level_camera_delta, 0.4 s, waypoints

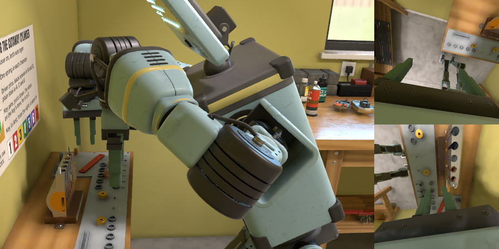R -263 435 1048, 0 100 0, -96 0 -27, 26. L -118 341 705, -1 100 0, -11 0 99, 110. Base. Camera 608, 2 34 94, 100 -4 0

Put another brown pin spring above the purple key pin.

R541601552500500499500 L500500500 B500500500
